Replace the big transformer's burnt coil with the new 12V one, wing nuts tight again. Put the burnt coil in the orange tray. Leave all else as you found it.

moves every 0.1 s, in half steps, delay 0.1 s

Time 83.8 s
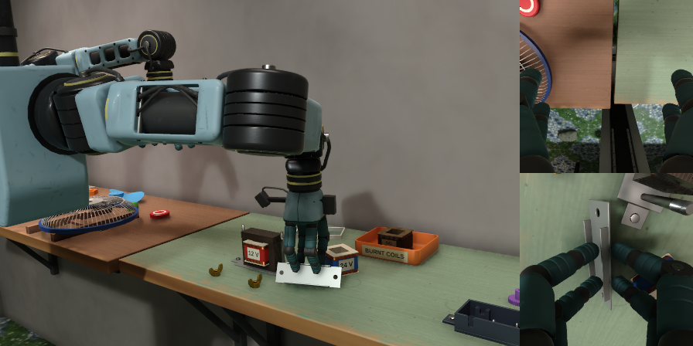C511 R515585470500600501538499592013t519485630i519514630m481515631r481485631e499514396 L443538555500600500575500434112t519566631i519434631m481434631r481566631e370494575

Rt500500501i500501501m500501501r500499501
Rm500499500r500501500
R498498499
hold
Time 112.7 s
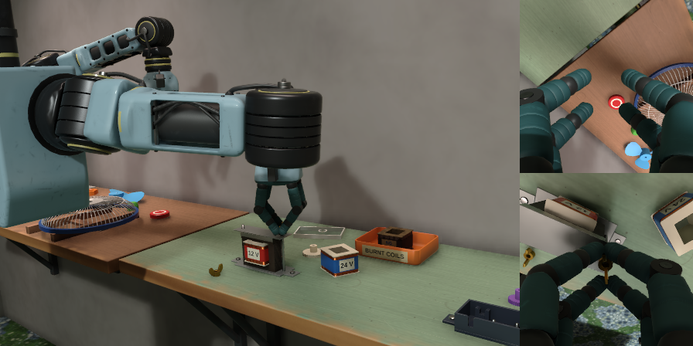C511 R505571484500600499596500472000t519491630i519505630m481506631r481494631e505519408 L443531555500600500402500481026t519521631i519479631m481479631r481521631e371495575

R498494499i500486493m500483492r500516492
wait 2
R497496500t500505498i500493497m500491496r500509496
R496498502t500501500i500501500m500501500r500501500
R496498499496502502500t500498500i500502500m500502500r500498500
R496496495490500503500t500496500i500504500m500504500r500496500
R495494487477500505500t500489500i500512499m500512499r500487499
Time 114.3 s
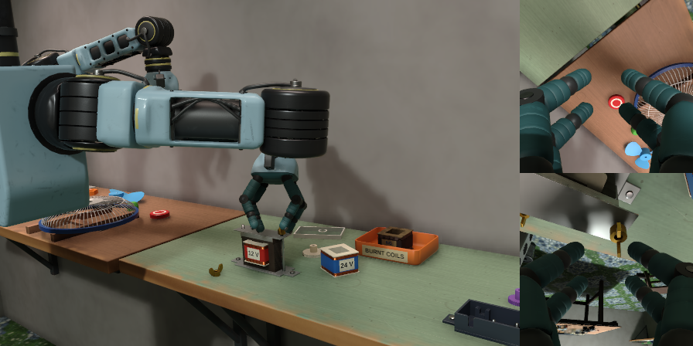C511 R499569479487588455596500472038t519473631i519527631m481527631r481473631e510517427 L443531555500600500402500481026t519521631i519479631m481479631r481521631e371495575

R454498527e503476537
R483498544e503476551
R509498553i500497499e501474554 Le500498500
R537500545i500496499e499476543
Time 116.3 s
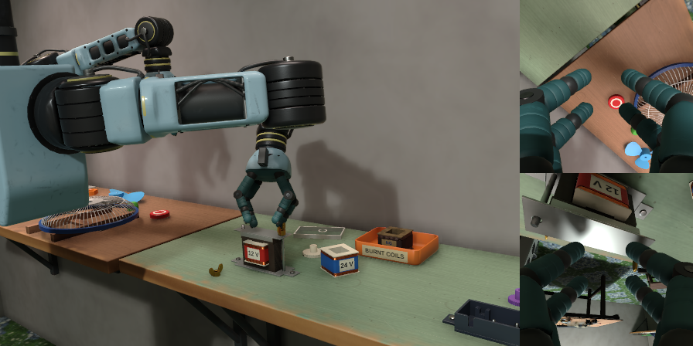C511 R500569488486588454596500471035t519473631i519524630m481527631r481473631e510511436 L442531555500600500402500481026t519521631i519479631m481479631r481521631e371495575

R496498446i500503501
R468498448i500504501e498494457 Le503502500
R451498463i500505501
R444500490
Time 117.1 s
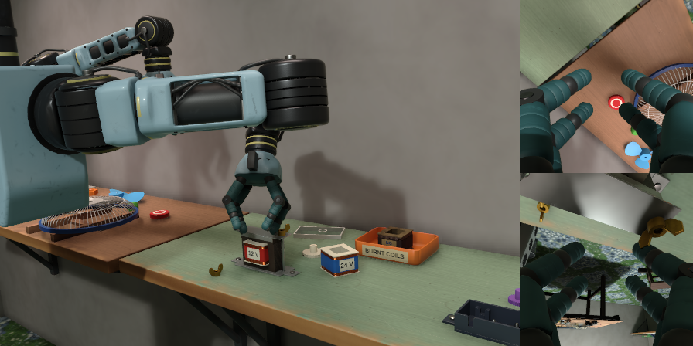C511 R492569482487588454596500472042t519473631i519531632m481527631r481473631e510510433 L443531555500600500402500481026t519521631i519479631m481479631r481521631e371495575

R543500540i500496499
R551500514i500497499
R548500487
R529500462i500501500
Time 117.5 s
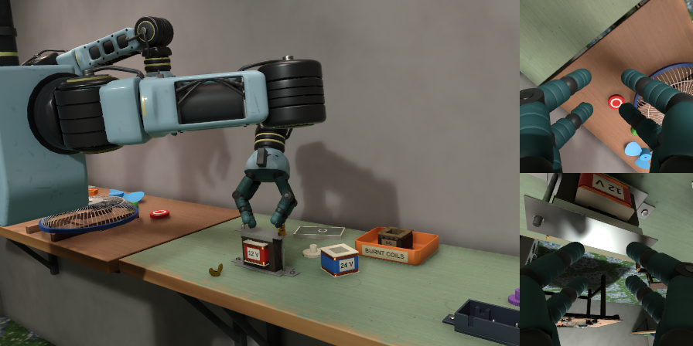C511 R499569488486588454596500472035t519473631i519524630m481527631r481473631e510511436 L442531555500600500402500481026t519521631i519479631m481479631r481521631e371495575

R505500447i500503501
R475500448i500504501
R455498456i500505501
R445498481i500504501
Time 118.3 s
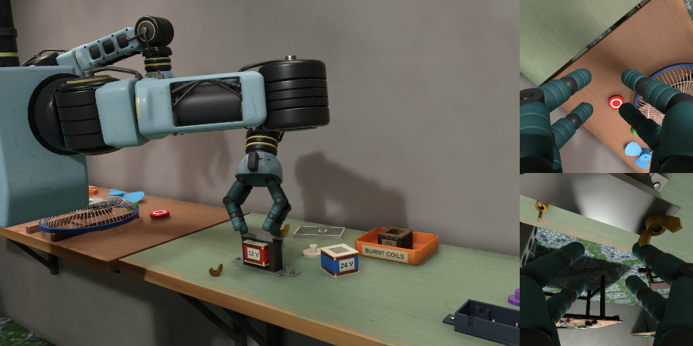C511 R493569481487588454596500472042t519473631i519531632m481527631r481473631e510510432 L443531555500600500402500481026t519521631i519479631m481479631r481521631e371495575

R536500543i500496499
R545500520i500497499
R540498496i500499500
R524492490
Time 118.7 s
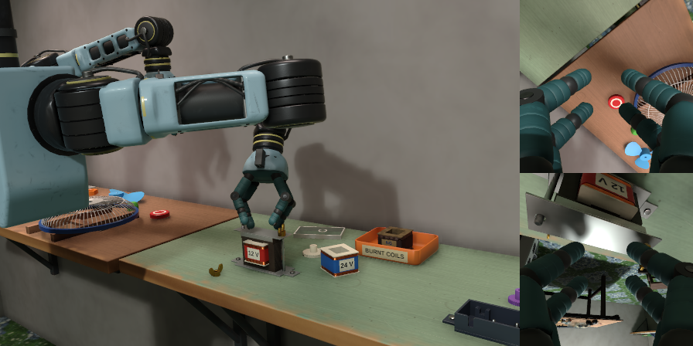C511 R498570488486588454596500472035t519473631i519525630m481527631r481473631e510510437 L442531555500600500402500481026t519521631i519479631m481479631r481521631e371495575

R508482496i500503501e499480502
R499472502i500505501e498472506
R493468503501502498500i500505501e498474506
R480474501508508496500
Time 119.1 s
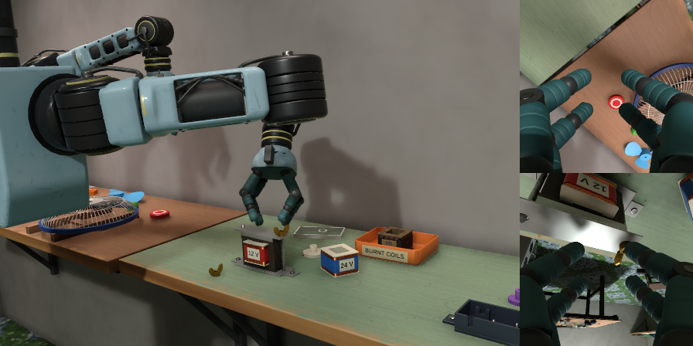C511 R500567487486588454596500472037t519473631i519526631m481527631r481473631e510507436 L443531555500600500402500481026t519521631i519479631m481479631r481521631e371495575

R463488496517516493500i500501500
R437514492530526489500
R416540490539534483500
R403562488545540478500
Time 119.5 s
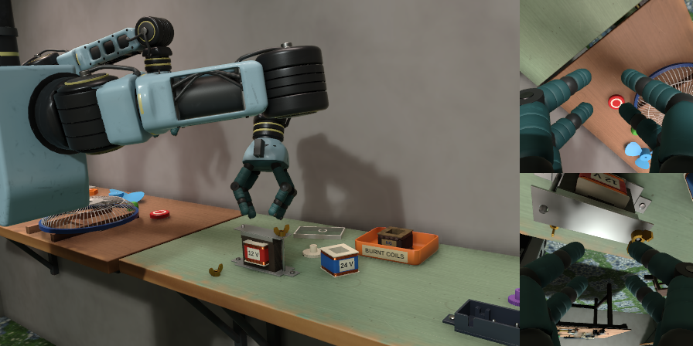C511 R493566487487593466592499462038t519473631i519527631m481527631r481473631e510507428 L443531555500600500402500481026t519521631i519479631m481479631r481521631e371495575

R400572488545542475500
R409570490541538477500
R424558493533532481500
R447542495521520488500
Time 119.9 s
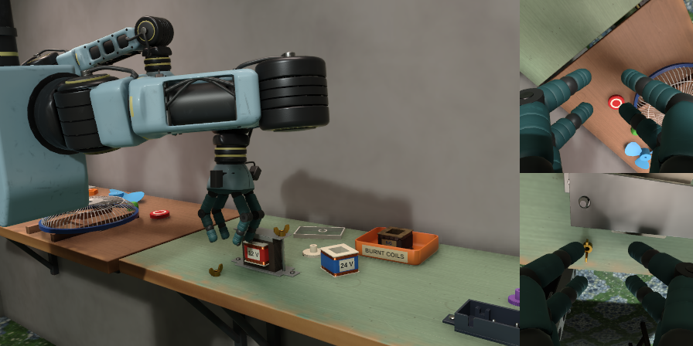C511 R478578486497600493581498441038t519473631i519527631m481527631r481473631e509511420 L442531555500600500402500481026t519521631i519479631m481479631r481521631e371495575

R470528498511512495500
hold
R496506499
hold
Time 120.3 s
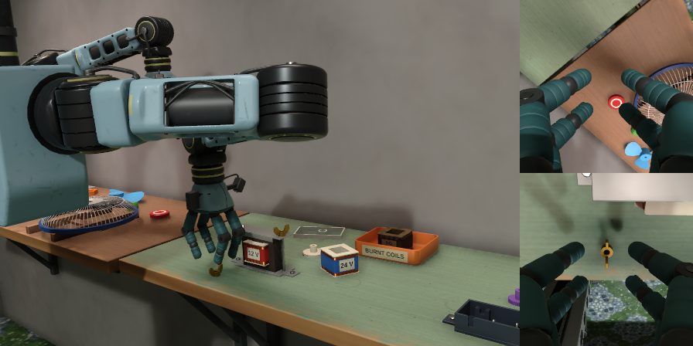C511 R473583486500600500576500435038t519473631i519527631m481527631r481473631e509513420 L443531555500600500402500481026t519521631i519479631m481479631r481521631e371495575

hold
R500514497501502498500t500505500i500494500m500495500r500505500
R500528497501504498500
R500538497501506498500m500495500r500505500
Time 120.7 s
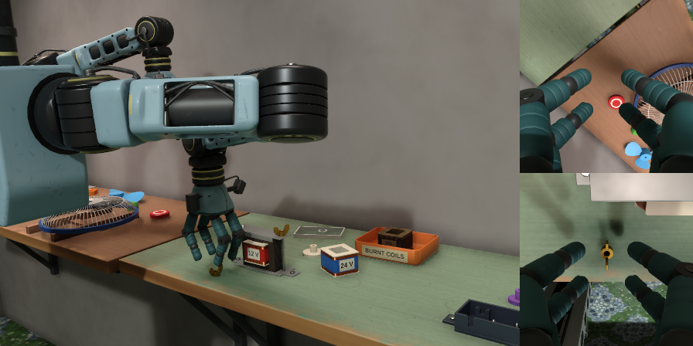C511 R473585485500600500576500435032t519476631i519524631m481524631r481476631e509514420 L442531555500600500402500481026t519521631i519479631m481479631r481521631e371495575

R498536499t500505500i500494500m500495500r500505500
R498524499t500505500i500494500m500495500r500505500
Ri500494500m500495500r500505500
Rt500505500i500494500m500495500r500505500
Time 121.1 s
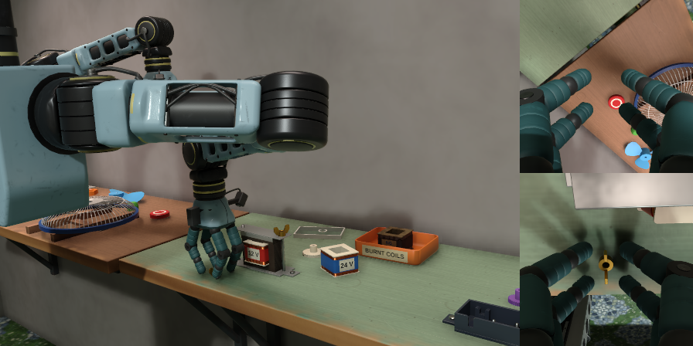C511 R473590485500600500574500433020t519482631i519518631m481519631r481481631e509516420 L443531555500600500402500481026t519521631i519479631m481479631r481521631e371495575

Rt500505500i500494500m500495500r500505500
Ri500494500m500495500r500505500
Rt500505500i500494500m500495500r500505500
Rt500505500i500494500m500495500r500505500
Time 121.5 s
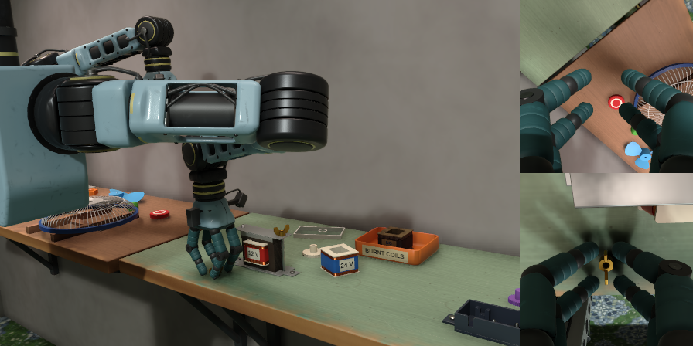C511 R473590485500600500574500433008t519487631i519511631m481514631r481487631e509516420 L443531555500600500402500481026t519521631i519479631m481479631r481521631e371495575

Ri500494500m500495500r500505500
Rt500505500i500494500m500495500r500505500
Rt500505500m500495500r500505500
Rt499500500i500499499m500495500r500505500
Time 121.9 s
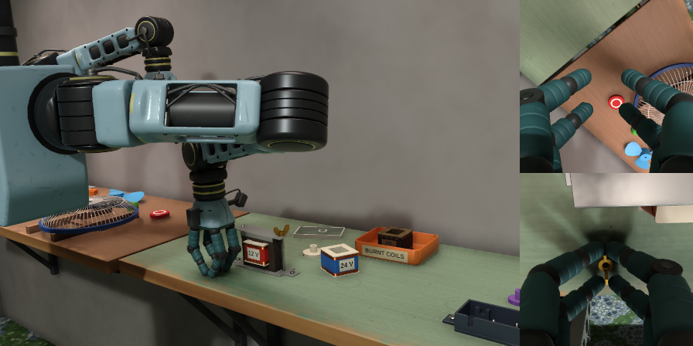C511 R473590485500600500574500433000t519491632i519507632m481509631r481492631e509516420 L443531555500600500402500481026t519521631i519479631m481479631r481521631e371495575

Rt500502499i500494498m500497499r500503499
Rt500506497i500487494m500491496r500509496
Rt500510495i500483492m500487493r500513493
Rt500509496i500488494m500489494r500510494
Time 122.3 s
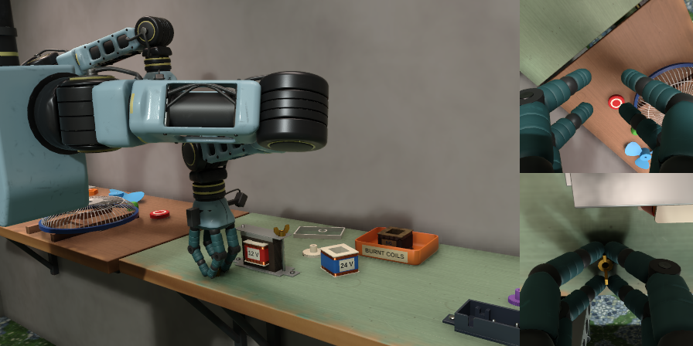C511 R473590485500600500574500433000t519491631i519505631m481507631r481493631e509516420 L443531555500600500402500481026t519521631i519479631m481479631r481521631e371495575

Rm500490495
Rt500508497r500509495
R498496499i500488494
R498484499
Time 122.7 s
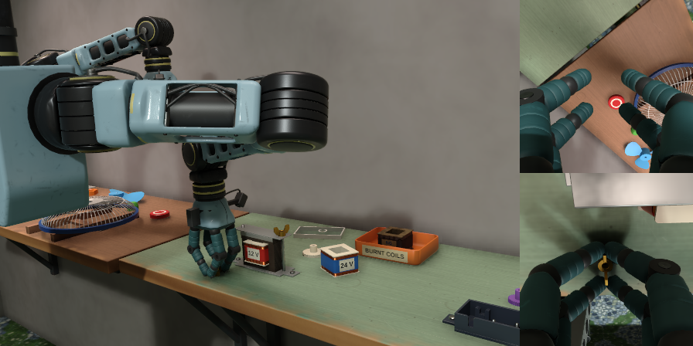C511 R473590485500600500574500433000t519492631i519505631m481507631r481493630e509516420 L443531555500600500402500481026t519521631i519479631m481479631r481521631e371495575

R498466499
R497434500
R500408503500496500500
R506394509500480500500
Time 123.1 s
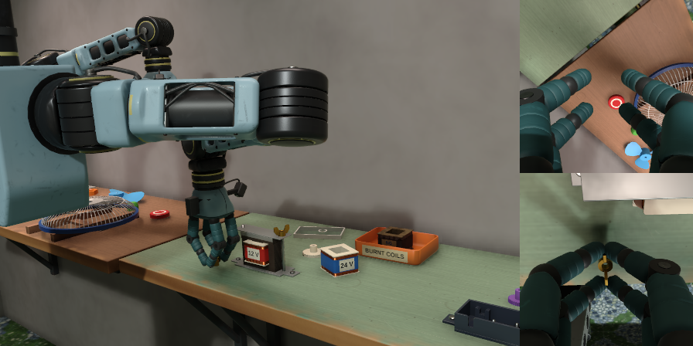C511 R473581485501600501575500433000t519492631i519505631m481507631r481493630e508513419 L443531555500600500402500481026t519521631i519479631m481479631r481521631e371495575

R513398516499460502500t500509496i500486493m500488494r500512495
R523422526499434502500t500510495i500484492m500487493r500513494
R531450536500412500500t499511495i500483491m500486493r500514493e503480524
R536476543500398500500e505484528
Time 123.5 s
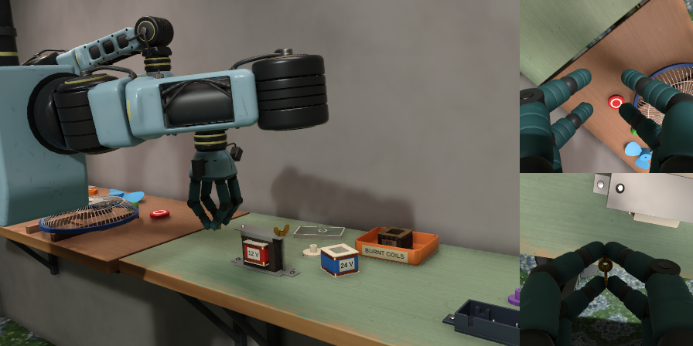C511 R477566489500600500592500462000t519492631i519505631m481507630r481493630e508508419 L442531555500600500402500481026t519521631i519479631m481479631r481521631e371495575

R539490545500392500500
R539498542500394500500t500510495
R536500540501400498500
R529510532501420498500
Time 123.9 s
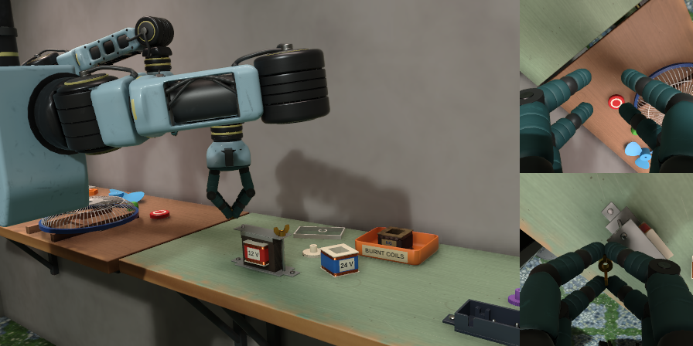C511 R484565497499600500597501523000t519492631i519505631m481507630r481493630e509507425 L443531555500600500402500481026t519521631i519479631m481479631r481521631e371495575

R519520521501440498500
R509524511500466500500
R504520505501484498500t500509497i500486493m500489495r500512495
Rt500507497i500488494m500491496r500509496
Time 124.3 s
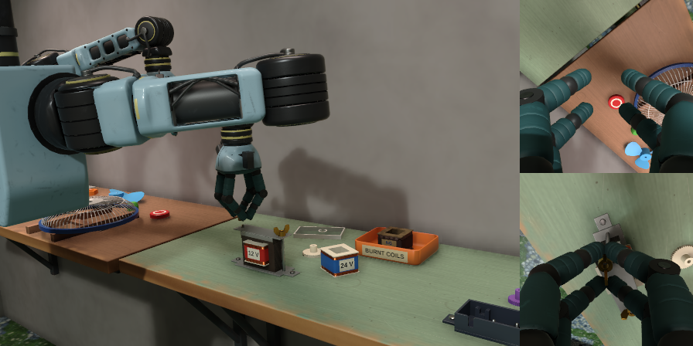C511 R487569500500600500587500549000t519492631i519505631m481507630r481493630e510509427 L443531555500600500402500481026t519521631i519479631m481479631r481521631e371495575

hold
hold
R498498499500500500500
R499500502
R499504502
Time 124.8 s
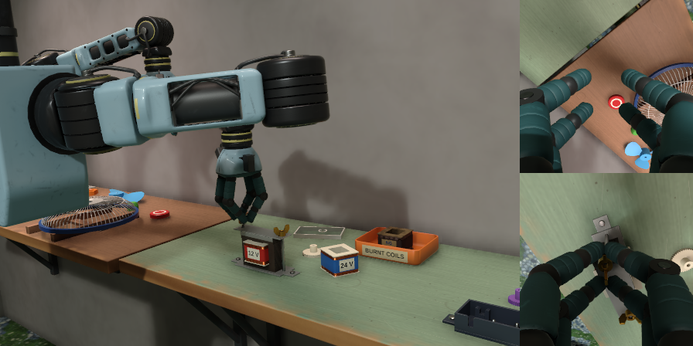C511 R487569500500600500587500549000t519492631i519505631m481507631r481493630e510509427 L443531555500600500402500481026t519521631i519479631m481479631r481521631e371495575

R499508502
R498510499
R498510499500506500500
R498506499500544500500e499496504
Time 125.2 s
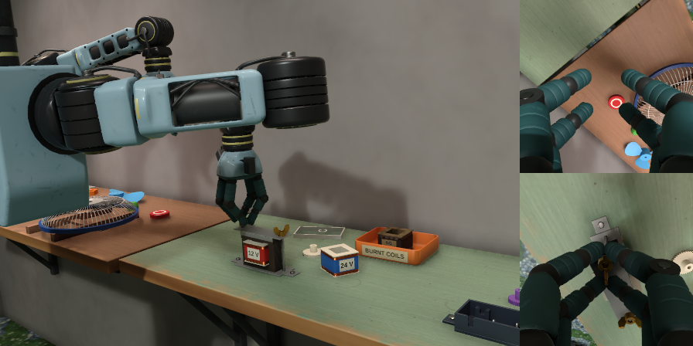C511 R487571500500600500587500549000t519492631i519505631m481507631r481493631e510510428 L443531555500600500402500481026t519521631i519479631m481479631r481521631e371495575

R498502499500586500500
R498502499500620500500
R498500499500624500500t499510496i500486493m500488494r500512494
R498496499500590500500i500485492m500487493r500513493
